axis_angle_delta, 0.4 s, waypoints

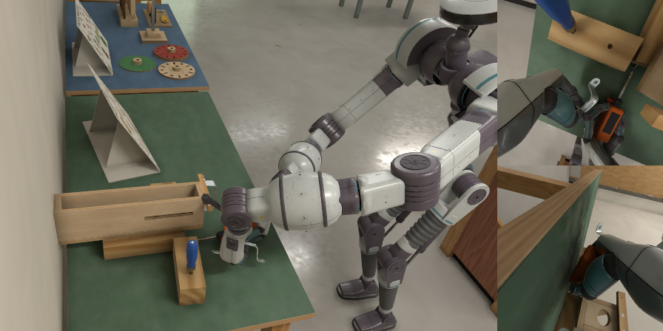R 829 197 829, 93 -1 -36, 2 100 2, 36, tips 27 30 154, 30 87 155, 5 85 154. L 823 292 884, -49 -63 -61, -27 -55 79, 1, tips 22 -47 153, 29 -69 155, 5 -69 154. Base. Camera 1145 1197 1888, -26 -76 -60, -97 23 13

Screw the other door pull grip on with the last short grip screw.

right position: -0.1 0.3 0.1; rotation: -0.28 0.95 0.13 0.3; gripper: 2.0; thumb: 0.0 2.7 -0.8; index: 0.0 -1.8 -0.5; middle: 0.1 -0.5 -0.1
left position: -0.1 0.0 0.1; rotation: -0.96 0.23 0.18 0.4; gripper: 0.0; thumb: 0.3 -2.3 -0.9; index: -0.1 1.5 -0.6; middle: 0.1 0.7 -0.3
base: 0.1 0.0 0.0
